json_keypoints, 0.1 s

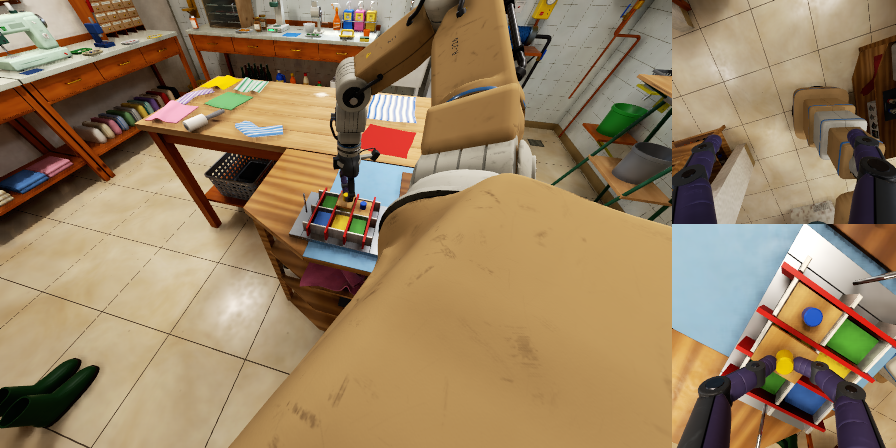R 281 -525 97, 0 0 -100, -69 72 0, 14, tips 0 -15 145, 0 16 146. L 330 335 340, 0 0 -100, 0 -100 0, 126, tips 0 75 146, 0 -74 147. Base. Head -60 50. Camera 55 -68 566, 32 -55 -77, -87 -50 0
{"right": {"points": [281.3, -525.3, 216.7, 292.9, -537.4, 96.7, 269.6, -513.1, 96.7], "thumb": [0.0, -14.6, 145.2], "index": [0.0, 15.6, 145.7]}, "left": {"points": [330.6, 335.2, 459.9, 330.5, 262.2, 339.9, 330.3, 408.3, 339.9], "thumb": [0.0, 74.6, 146.0], "index": [0.0, -74.1, 146.5]}, "base": [0.0, 0.0, 0.000], "head": [-1.045, 0.874]}

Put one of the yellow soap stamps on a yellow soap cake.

{"right": {"points": [283.2, -524.1, 211.0, 289.1, -531.4, 90.9, 274.9, -517.3, 91.0], "thumb": [0.0, 0.6, 138.2], "index": [0.0, -7.8, 134.7]}, "left": {"points": [330.8, 335.2, 459.8, 330.6, 262.1, 339.9, 330.5, 408.2, 339.8]}}
